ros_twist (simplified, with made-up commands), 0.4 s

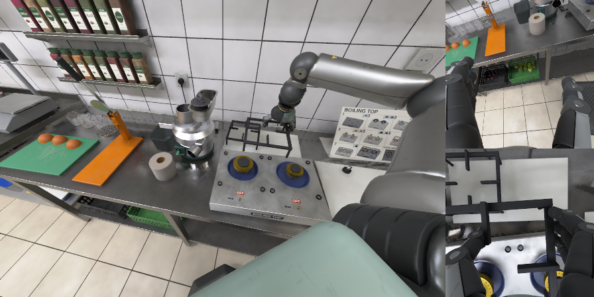R 549 -498 1050, 34 -28 -90, -58 -82 4, 94, tips 0 -55 145, 23 49 146, 0 56 146, -23 54 147. L 280 476 1160, 73 -46 -51, -65 -70 -30, 126, tips 0 76 145, 23 -74 147, 0 -74 147, -23 -74 147. Base. Head -24 45. Camera 127 -34 1472, 65 -28 -71, -40 -92 0

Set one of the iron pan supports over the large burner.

right_twist: {linear: {x: -0.074, y: 0.217, z: 0.021}, angular: {x: 0.01, y: 0.00, z: 0.04}}
right_gripper: {position: 0.079}
right_thumb: {thumb_x: 0.000, thumb_y: 0.000, thumb_z: 0.000}
right_index: {index_x: 0.000, index_y: 0.000, index_z: 0.000}
right_middle: {middle_x: 0.000, middle_y: 0.000, middle_z: 0.000}
right_ring: {ring_x: 0.000, ring_y: 0.000, ring_z: 0.000}
left_twist: {linear: {x: 0.000, y: 0.001, z: 0.000}, angular: {x: 0.00, y: 0.00, z: 0.00}}
left_gripper: {position: 0.126}
left_thumb: {thumb_x: 0.000, thumb_y: 0.000, thumb_z: 0.000}
left_index: {index_x: 0.000, index_y: 0.000, index_z: 0.000}
left_middle: {middle_x: 0.000, middle_y: 0.000, middle_z: 0.000}
left_ring: {ring_x: 0.000, ring_y: 0.000, ring_z: 0.000}
cmd_vel: {linear: {x: 0.000, y: 0.000}, angular: {z: 0.000}}
head: {pan: 0.00, tilt: 0.00}
